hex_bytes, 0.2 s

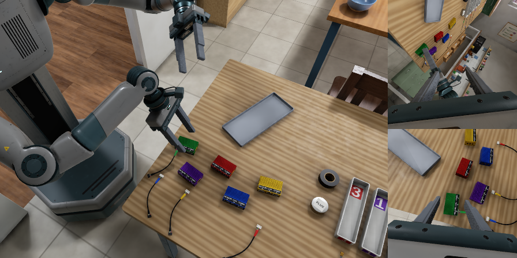R -41 814 508, 42 89 -17, -38 0 -93, 71. L -19 631 669, 11 28 -95, 65 -74 -14, 77. Camera 866, -2 83 56, 100 2 0

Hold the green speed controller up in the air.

8077FD8D3800800800720800800800800800800660
